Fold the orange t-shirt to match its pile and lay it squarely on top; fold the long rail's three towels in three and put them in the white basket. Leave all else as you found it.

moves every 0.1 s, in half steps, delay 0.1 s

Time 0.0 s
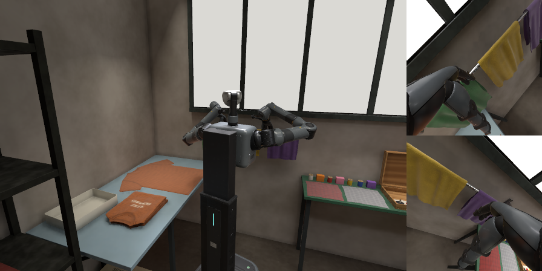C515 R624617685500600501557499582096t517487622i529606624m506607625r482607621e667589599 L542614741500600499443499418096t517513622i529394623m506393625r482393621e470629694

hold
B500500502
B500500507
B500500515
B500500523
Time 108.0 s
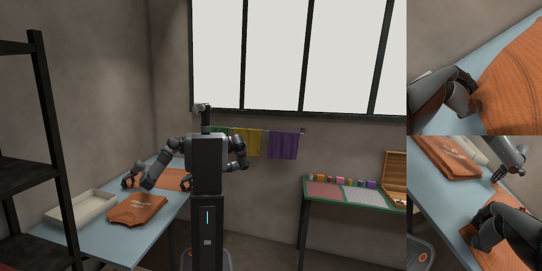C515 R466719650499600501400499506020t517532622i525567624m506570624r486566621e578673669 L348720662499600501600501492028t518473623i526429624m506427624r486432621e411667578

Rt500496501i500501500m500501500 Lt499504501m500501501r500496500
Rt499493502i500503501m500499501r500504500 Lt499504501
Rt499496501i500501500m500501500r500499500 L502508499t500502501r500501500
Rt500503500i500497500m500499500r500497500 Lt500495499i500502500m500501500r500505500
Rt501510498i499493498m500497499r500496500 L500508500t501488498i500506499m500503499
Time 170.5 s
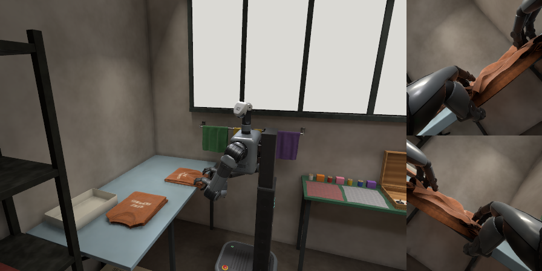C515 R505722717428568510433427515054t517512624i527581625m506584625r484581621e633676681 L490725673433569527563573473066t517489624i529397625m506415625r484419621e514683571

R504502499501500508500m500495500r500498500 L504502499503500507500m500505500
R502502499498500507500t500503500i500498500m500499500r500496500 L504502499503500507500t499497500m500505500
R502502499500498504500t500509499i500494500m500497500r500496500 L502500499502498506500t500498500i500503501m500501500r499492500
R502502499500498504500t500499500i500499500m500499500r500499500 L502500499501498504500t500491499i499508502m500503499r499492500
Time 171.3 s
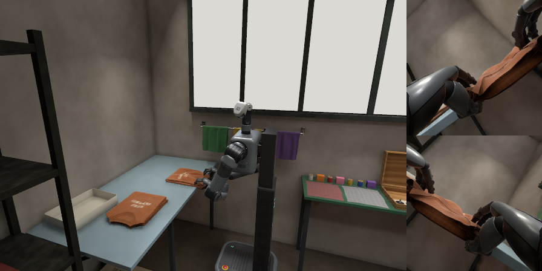C515 R506722716423563509439422514044t517519623i526577624m506581625r485576621e634675683 L491724673428563529558578476039t518471622i527410627m506421624r484414621e515684572

Ri500501500 L500502500t500494499i500505499m500508500r500505500
Rm500495500 Lr500504500
Lt500496499i500504499m500509499r500504500
Lt500499500i500502499r500505500
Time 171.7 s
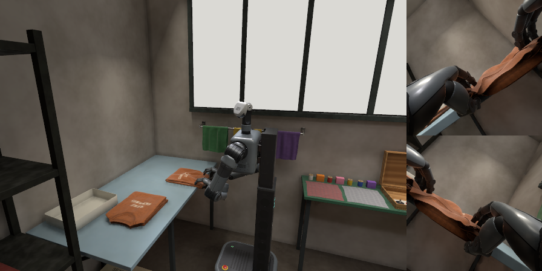C515 R506722716423563509439422514046t517516623i526578625m506579625r485578621e634675683 L491724673428563529558578476029t518465620i527415626m506423625r484419621e515684573

Rm500496499 Lt500502501i500500499m500508499
Lt499505502m500508499r500505500
Lt499506502i500498500
Lt499505502i500498500m500507499
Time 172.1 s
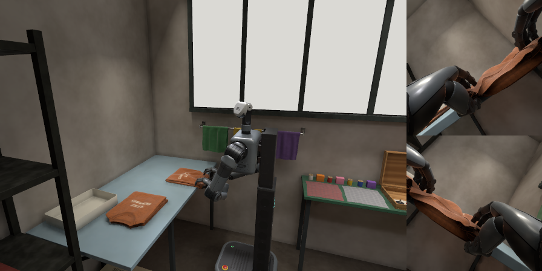C515 R506722716423563509439422514046t517516623i526578625m506578625r485578621e634675683 L491724673428563529558578476030t517467621i527416625m506424625r485425621e515684573

Lt500504501
Lt500503501i500498500
Rm500496499 Lt500503500
hold
Lt500502500i500499500
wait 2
Lm500506499
Rm500497499 Lt500501500
R500502500500500500500t500498500i500501500m500498499r500501500
R500504500501500502500
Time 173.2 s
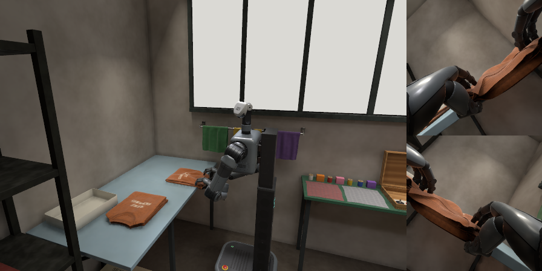C515 R506722716423563509439422514046t517516623i526578625m506578625r485578621e634675683 L491724673428563529558578476039t517474623i527412625m506424625r485426621e515684573

R502506499500500504500t500496500i500503500m500501499r500503500
R503508501500500506500
R503510501501500508500t500496500i500504500m500503500r500504500
R500508500499498509500t500497500i500503500m500503500r500504500
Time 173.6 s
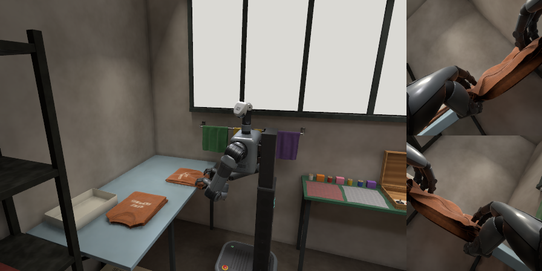C515 R507723716421560509441420514052t517513623i527581625m506581624r484580621e633675684 L491724673428563529558578476040t517475623i527412625m506424625r485426621e515684573

R500510500499498509500t500496500i500503500m500503500r500504500
R500508500502500510500t500496500i500504500m500504500r500504500
R500506500502498510500r500503500
R500504500499498509500t500497500i500503500m500503500r500503500
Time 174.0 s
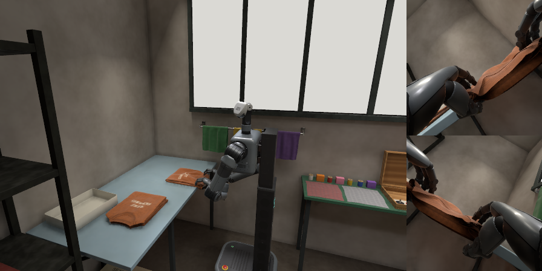C515 R507724716416553509448415512062t517508623i527586625m506587624r484586621e631677686 L491724673428563529558578476040t517475623i527412625m506424625r485426621e515684573

R499504503499498509500i500501500
R499502503500496511500
R498502501500496511500t501500500i500499500m500499501r500499500
R496502501499496509500t500501500m500498501r500499500
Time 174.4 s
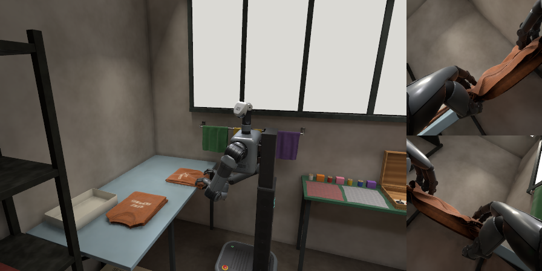C515 R507725716412547507454412512066t517506623i527588625m506589624r484588621e630677688 L491724673428563529558578476040t517475623i527412625m506424625r485426621e515684573

R497502503499496509500t500502500m500500501r500498500
R497502503499496509500t500501500i500499500m500498500r500499500
R496502501501496508500t500501500m500499500r500498500
R494502502502496510500i500499500m500497500r500500499
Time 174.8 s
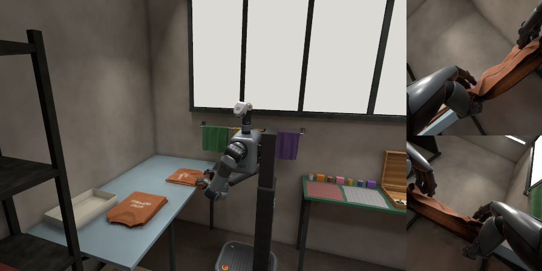C515 R506725717408540504461409511064t517507623i527587625m506588625r484586621e626678691 L491724673428563529558578476040t517475623i527412625m506424625r485426621e515684573

R494502502500496511500t500501500m500499500r500498500
R496502501499496509500i500499500m500498500r500501500
R496502501499496509500t500502500i500499500m500499500r500498500
R496502501499496509500t500501500i500498500m500498500r500499500
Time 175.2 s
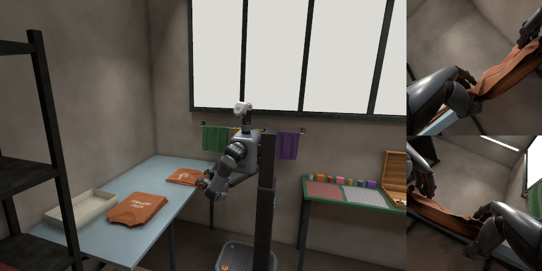C515 R505725717406534501467406509062t517508623i527586625m506587625r484585621e624680693 L491724673428563529558578476040t517475623i527412625m506424625r485426621e515684573

R497500503499496509500i500499500m500499500r500498500
R499500503498494507500t500505500i500497500m500498500r500496500
R498500501499492503500t500501500i500499500r500499500
R500500500497492499500t500502500i500499500m500499500r500496500
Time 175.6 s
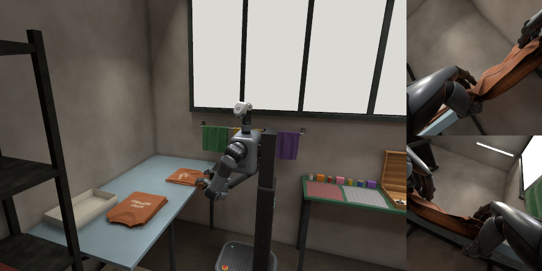C515 R505725717404527498473404509059t517509623i527585625m506586625r484583621e620681695 L491724673428563529558578476040t517475623i527412625m506424625r485426621e515684573

R501496502495492498500t500506500i500496500m500497500r500496500
R499494503495492498500t500504500m500496500r500497500
R499494503495490498500t500504500i499495500m500495500r500497500
R499494503497492497500t500502500i500495500m500495500
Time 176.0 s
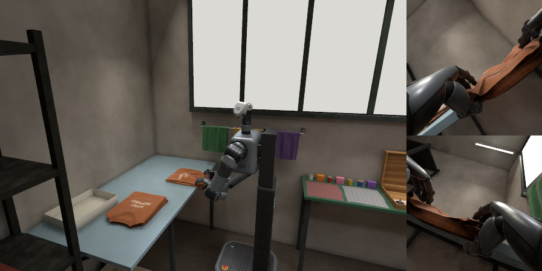C515 R505724717404528491471405510051t517514623i527581625m506583625r485579621e620679699 L491724673428563529558578476040t517475623i527412625m506424625r485426621e515684573

R500494500497494497500t500503500i500495500m500495500r500497500
R500494500497494499500t500503500i500498500m500499500r500496500
R500496500497496499500t500511499i500495500m500497499r500496500
Rt501517497i499491499m500495499r500496500
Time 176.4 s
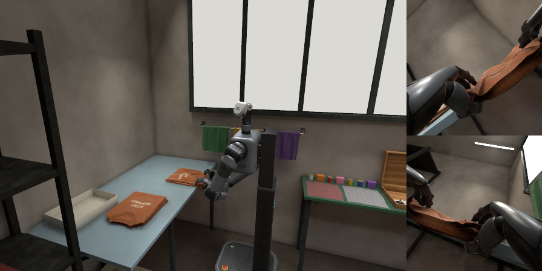C515 R505723717406529485469406511044t517517623i526576625m506578625r485576621e621678702 L491724673428563529558578476040t517475623i527412625m506424625r485426621e515684573

Rt501516497i499490499m500494499r500497500
Rt501509498m500494499r500495500
Rt500500501i500497500m500495500r501494500
Rt499494502i500501500m500497500
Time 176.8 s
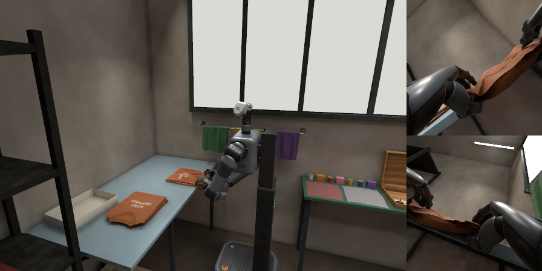C515 R505722717406530484468406511022t518533621i525568624m506574624r485571621e621678702 L491724673428563529558578476040t517475623i527412625m506424625r485426621e515684573

Rr500496500
Rt499497501i500499500m500497500r500497500
Rt500499500i500499500
Rt500499500m500498500
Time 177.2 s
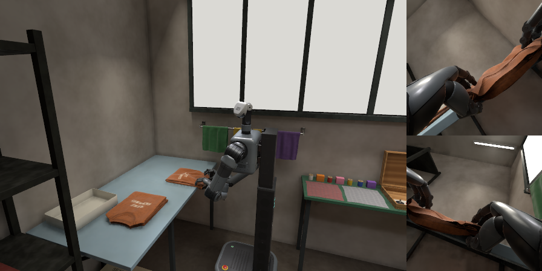C515 R505722717406530484469406511026t517527623i526569624m506572625r486566621e621678702 L491724673428563529558578476040t517475623i527412625m506424625r485426621e515684573

Rr500498500
L498504501501500502500t500503501i500503500m500504500r500499500
Rt500499500r500499500 L498506501501500504500t500507501i499508500m500500499r500498500
Rt500497501i500502501m500500499r500503500 L498506501502500506500t500508500i499510499m500499499r500497500
Rt500495501i500504501m500501500r499507500 L498506501504498509500t500506500i499508500
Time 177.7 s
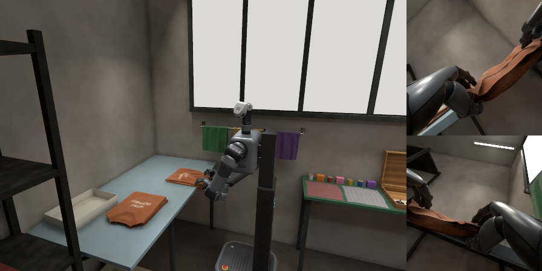C515 R505722717406529484469406511028t517526623i526569624m506572625r486565621e621678702 L491724673426561530556580477042t517479624i527417625m506423625r485425621e515684573

R500502500500498500500t500493501i500505500m500503500r499509500 L498504501504498511500i499506500
R502500499t500495500m500501500 L500504500504498511500t500501500i500504500
L497504499504498511500t500496500i500502500r500504500
Rt500499500r500501500 L498504501504498511500t501490499i500504500m500503500
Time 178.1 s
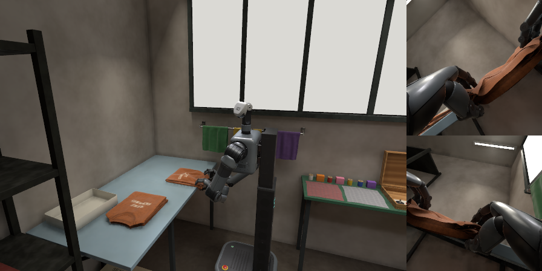C515 R505722717406529483469406511038t517520624i526574625m506575625r485574621e621678702 L491725673421553530549585480045t517483624i526421625m506422624r485423621e517684576

R500500500501500502500i500499500m500498500 L498504501502498512500t501484497i499508499m500505499
R502500499t500501500r500499500 L500504500502498512500t501483496i499511498m500506499r500503500
L500504500504498511500t501490498m500506499r500503500
R502498499t500502499r500497500 L500504500504498511500t500497500i500506499r500503500
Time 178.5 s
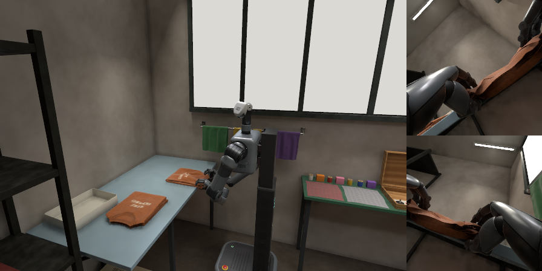C515 R505722717406529483469405510038t517519624i526573625m506574625r485574621e621678702 L491725673416544530541590484024t518467621i526425624m506426624r485428621e518684579

Rt500507499i500497500m500497499r501494500 L502504499504498511500t500505502i500504500m500502500r500501500
R502500499501500502500t501514498i499493499m500496499 L502504499504496511500t499512503i500499501m500502501
R502498499500500504500t502521495i499489498m500493498 L502502499502496510500t499505501i500501500m500500501r500502500
R502498499500500506500t502522494i499487497m500491498r500497500 L502500499502496510500t500496499i500505499m500502499
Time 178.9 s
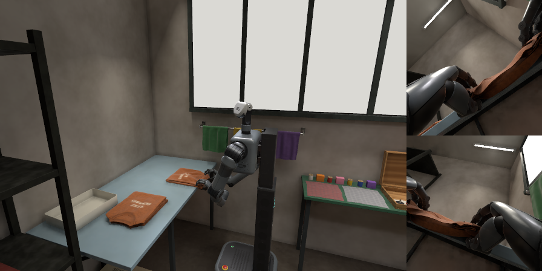C515 R506722717405528483470405510025t517529622i526569624m506572624r485569621e621678702 L491725673411536530533593487030t517472623i526425625m506427625r485429621e520685582

R504500499502500506500t501514495r500496500 L502498499504496509500t501484496i499511498m500505498
R504500499t500504499i500495499r500496500 L502496499504496509500t502477493i499514497m500507498
R502500499501500502500t499499501i500497500m500496500r500496500 L502498499503496507500i499513497m500507498r500502500
R502500499501500502500t499496502i500498500m500497500 Lm500506499r500503500
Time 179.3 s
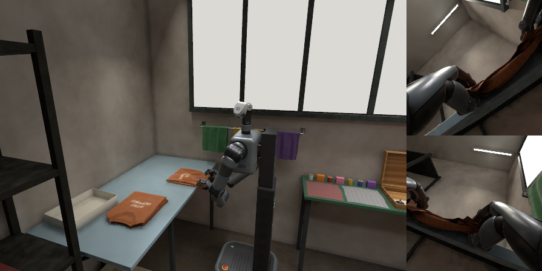C515 R506721717404525484474404509011t518539620i525565624m506568624r486565621e620678702 L491724673408528528527596490011t518458619i525432624m506431623r485431621e523685586

R500500500t499495502i500499500r500497499 L498500501501498502500t501495498i499508498r500503500
Rt499496502 Lt500500501i500506499m500503500r500503500
Rt500497501m500498500r500498500 Lt500503502i500504500m500502500
Rt500498501i500500501 Lt500505502i500503500m500501500r500502500
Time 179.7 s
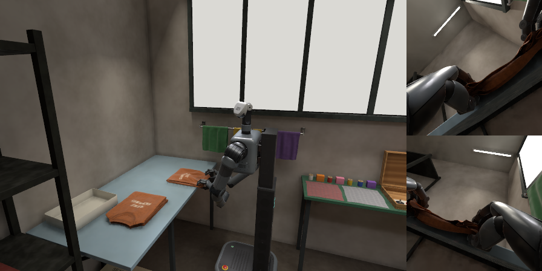C515 R506721717404524484474404509017t517533623i525565624m506567624r486562621e620678702 L491723673407526527525596492010t518458620i525432624m506432624r486434621e524685587

Rr500498500 Lt500505502i500502500r500502500
Rt500499500 Lt500505502i500501500r500502500
Rm500497500r500498500
Lt500502501
R498498501t500499500m500499499r500501500 L498500501r500501500
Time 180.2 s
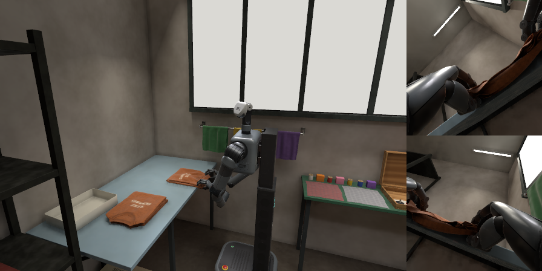C515 R506721717404524484474404509019t517530623i525565625m506566625r486560621e620678702 L491724673407527527525596491016t517465623i525432625m506432624r486436621e524685587

Rm500498499r500503500 L498498501t500496499i500504499m500502500
R500498500r500504500 Lt501488496i499508498m500505499
R500496500i500499500m500499500r500501500 L496496500t502480492i499513496m500507498r500501500
Rt501507498i500494498m500498499r500497500 L496496500t502480492i499513497m500507498
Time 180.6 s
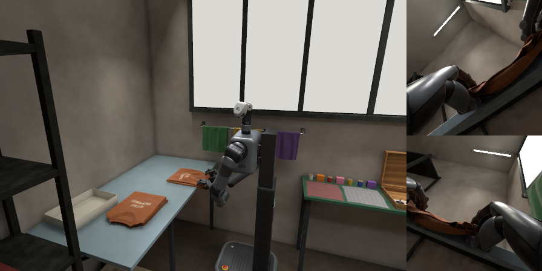C515 R506721717404524484474404509019t517529623i525565625m506566625r486563621e621678702 L491723673408527527525596491011t517462622i525434624m506434624r486436621e523685587

R498498501t502517495i499489497m500495498 Li499512497r500502500
R498498501t503525491i499486495m500492497 L496498501
R500498500t502520493 L496496501t503484493i499513496m500506498
R500498500i499488496r500498499 Lr500502500
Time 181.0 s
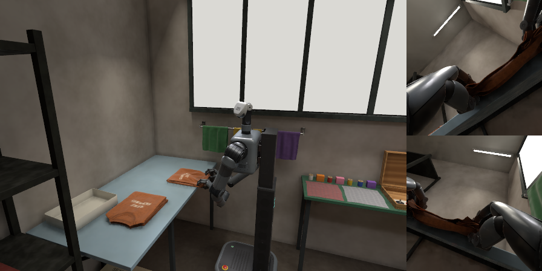C515 R506720717404524484475404509008t518538621i525561624m506564624r486560622e621678702 L491722673408527527525596491007t517459621i525435624m506435624r486438621e523685586

R500498500i499487496m500493498 L496496500m500506498
R498498501t502517493r500497500
R498498501t502518493i499486495m500492497 L496498501
Rm500492497r500497500 L496498501t502484493m500506498
